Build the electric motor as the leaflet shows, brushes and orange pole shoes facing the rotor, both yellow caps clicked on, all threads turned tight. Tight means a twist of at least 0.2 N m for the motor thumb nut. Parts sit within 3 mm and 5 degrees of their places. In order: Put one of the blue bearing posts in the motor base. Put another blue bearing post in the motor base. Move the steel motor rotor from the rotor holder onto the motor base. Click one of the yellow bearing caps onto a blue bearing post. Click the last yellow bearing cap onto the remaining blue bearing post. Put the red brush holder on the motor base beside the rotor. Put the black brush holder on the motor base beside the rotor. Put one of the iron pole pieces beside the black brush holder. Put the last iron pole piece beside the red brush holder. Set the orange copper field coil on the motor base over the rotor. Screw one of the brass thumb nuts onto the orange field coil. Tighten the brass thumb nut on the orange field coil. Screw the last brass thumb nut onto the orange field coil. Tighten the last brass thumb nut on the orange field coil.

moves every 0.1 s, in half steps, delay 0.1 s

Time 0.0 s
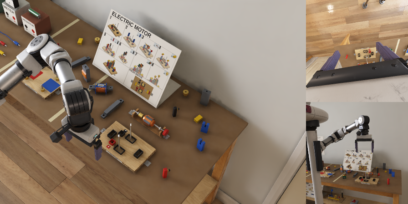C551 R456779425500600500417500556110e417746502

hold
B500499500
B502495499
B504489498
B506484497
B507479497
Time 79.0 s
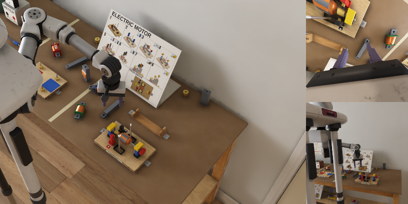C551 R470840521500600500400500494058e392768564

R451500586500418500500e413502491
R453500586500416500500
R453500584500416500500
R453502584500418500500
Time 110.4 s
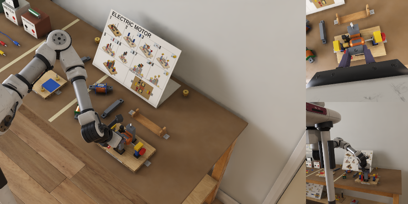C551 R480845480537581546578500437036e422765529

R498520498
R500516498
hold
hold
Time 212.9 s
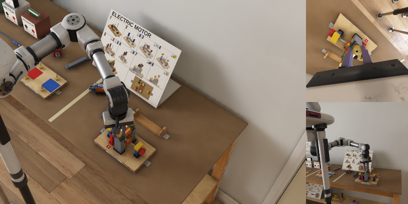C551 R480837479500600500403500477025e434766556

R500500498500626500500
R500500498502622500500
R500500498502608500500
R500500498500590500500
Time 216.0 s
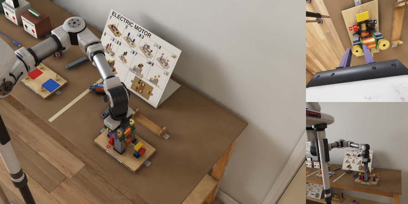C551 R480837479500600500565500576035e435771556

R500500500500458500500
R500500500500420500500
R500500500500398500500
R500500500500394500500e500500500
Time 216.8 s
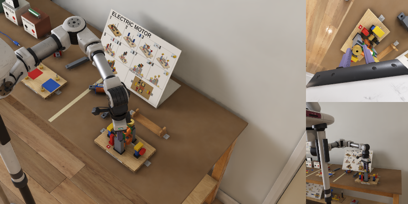C551 R480837479500600499473501596034e434770556

R500500500500480500500
R500500500500492500500
hold
hold
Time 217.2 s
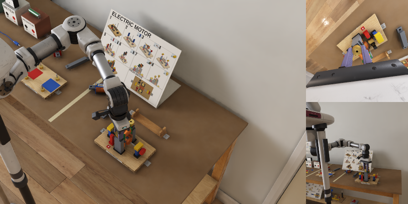C551 R480837479500600500455500589026e434770556

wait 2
R500500498500542500500
R500500498500586500500
R500500500500610500500
R500500500498606500500
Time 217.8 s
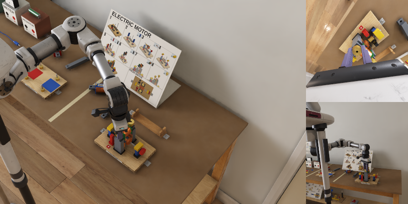C551 R480837479500600500481500598026e435770556

R500500500500572500500
hold
R500500498
hold
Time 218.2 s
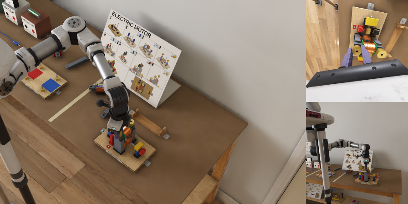C551 R480837479500600500530500595026e435771556

R500500498500502500510
R500500498500502500508
hold
hold
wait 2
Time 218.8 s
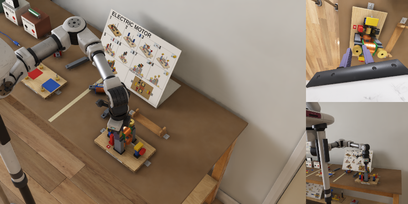C551 R480837479500600500531500595035e435771556

R500496502
R500480502
R500458500500500500540
R500430500500500500540
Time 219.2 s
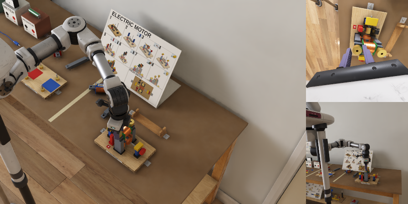C551 R480835479500600500531500595033e434770556

R500410500500500500540
R500400500500500500540
R500404500500500500540
R500424500500500500540
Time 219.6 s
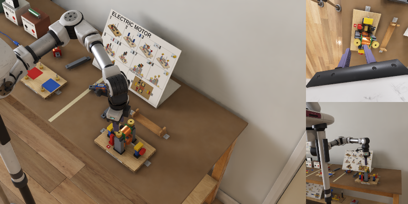C551 R480819479500600500531500595046e433762556

R500448500500500500540
R500474500500500502536
hold
R500500500500500500500
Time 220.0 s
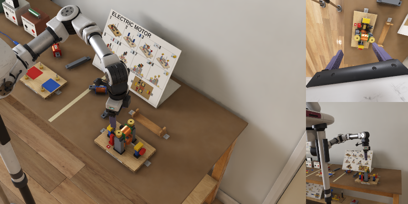C551 R480807479500600500531500595096e432756555

hold
hold
hold
hold
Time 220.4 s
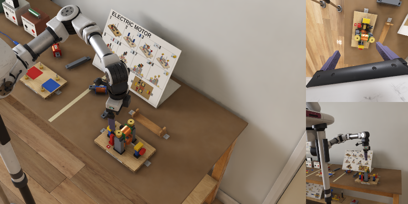C551 R480807479500600500531500595109e432756555

hold
hold
hold
hold
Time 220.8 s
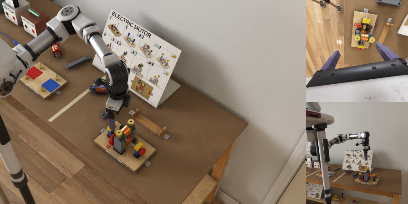C551 R480807479500600500531500595109e432756555

hold
hold
hold
hold
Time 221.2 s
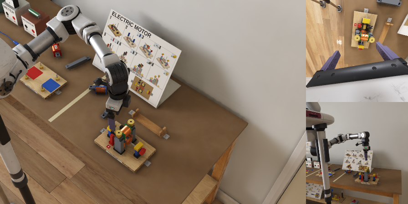C551 R480807479500600500531500595109e432756555

done
